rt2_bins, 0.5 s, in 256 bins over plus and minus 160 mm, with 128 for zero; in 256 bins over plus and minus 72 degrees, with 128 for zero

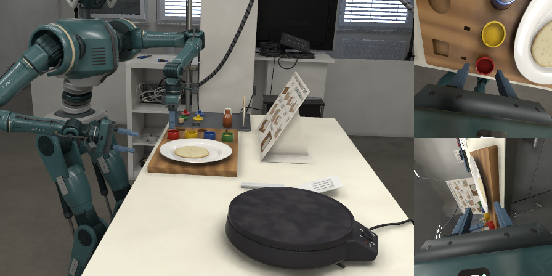R 362 -197 921, 83 51 -23, -20 -12 -97, 50. L 390 53 931, 1 -1 -100, 34 -94 1, 59. Base. Camera 1208 -1494 1432, -38 87 -30, 91 41 3

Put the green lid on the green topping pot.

0 128 128 128 128 128 128 139 101 203 136 128 129 128 178 128 128 128
